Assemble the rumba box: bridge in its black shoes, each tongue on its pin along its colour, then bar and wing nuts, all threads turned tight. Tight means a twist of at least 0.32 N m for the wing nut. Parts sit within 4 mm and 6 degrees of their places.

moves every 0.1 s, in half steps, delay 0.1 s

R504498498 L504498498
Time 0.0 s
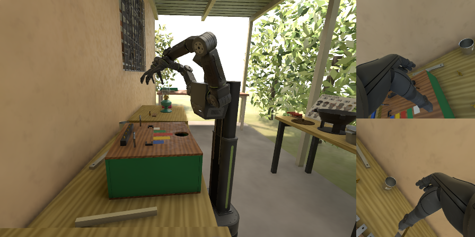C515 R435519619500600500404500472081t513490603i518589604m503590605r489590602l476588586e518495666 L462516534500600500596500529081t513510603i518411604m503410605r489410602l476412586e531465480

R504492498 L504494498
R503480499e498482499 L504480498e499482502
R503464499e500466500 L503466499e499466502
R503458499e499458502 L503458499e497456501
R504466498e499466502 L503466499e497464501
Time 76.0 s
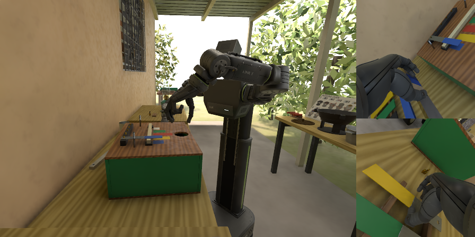C515 R476616590500600500503500400024t513514590i513565591m505537562r492533555l482533550e522526643 L501537389500600500599500486041t513488604i520434605m506435605r492466555l482468550e589505417

R507514500
R504514500
R504514500
hold
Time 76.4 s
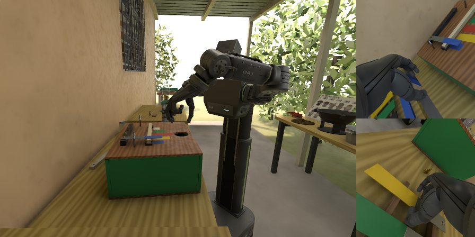C515 R477618590500600500503500400024t513514590i513565591m505537562r492533555l482533550e521527643 L501537389500600500599500486041t513488604i520434605m506435605r492466555l482468550e589505417

R502504501
hold
Rt500502500i500497500
Rt501504500i501495500
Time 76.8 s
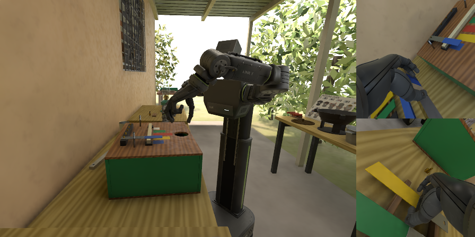C515 R477619590500600500503500400024t513514590i513564591m505537562r492533555l482533550e521527642 L501537390500600500599500486041t513488604i520434605m506435605r492466555l482468550e589505417

Rt501504500
Rt501503500i501495500
Ri500495500
Rt500502500i500495500
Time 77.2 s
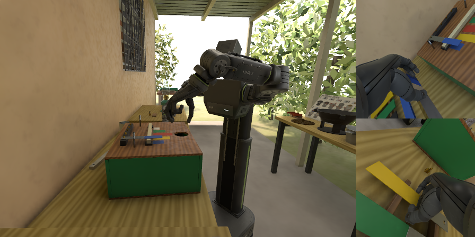C515 R477619590500600500503500400018t514518590i514559592m505537562r492533555l482533550e521527642 L501537390500600500599500486041t513488604i520434605m506435605r492466555l482468550e589505417

Rt499500500i500499500
Rt500503499i501497498m500500498r500501499l500500498
Rt500506498i501495497m500500497r500500497
hold
Rt500502499i500498499m500500497l500500498
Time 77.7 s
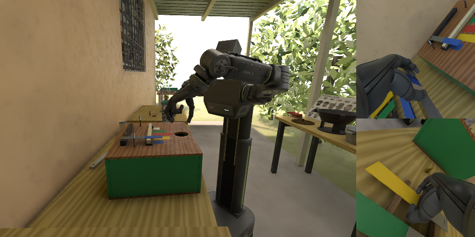C515 R477619590500600500503500400015t514519590i515557591m505537561r492534554l482533549e521527642 L501537389500600500599500486041t513488604i520434605m506435605r492466555l482468550e589505417

R503494499t500501500r500500498
R503484499m500500497l500500498
R503472499l500501498
R503462499t501503499i501495499r500501499
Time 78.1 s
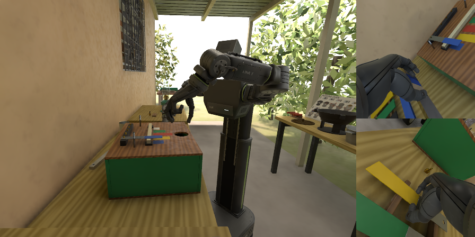C515 R477618590500600500503500400015t514519591i514558591m505537557r492533551l482533547e522526643 L501537390500600500599500486041t513488604i520434605m506435605r492466555l482468550e589505417

R503462499e519488504
R502468501e519496504
R502480501e512500503
Re506500501
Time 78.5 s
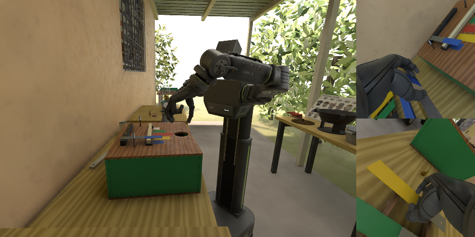C515 R477612590500600500503500400015t514519591i515557591m505537556r492534550l482534545e525525643 L501537389500600500599500486041t513488604i520434605m506435605r492466555l482468550e589505418

hold
hold
hold
hold
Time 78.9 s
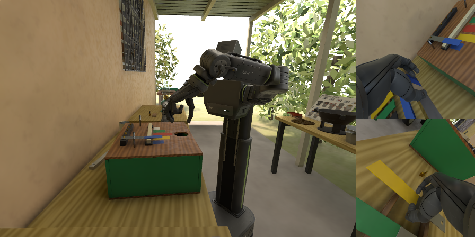C515 R477611590500600500503500400015t514519591i515557591m505537556r492534550l482534545e525525643 L501537389500600500599500486041t513488604i520434605m506435605r492466555l482468550e588505418

R502490489
R500480477
R499462451501500498500
R494444427
R493428405499498497500
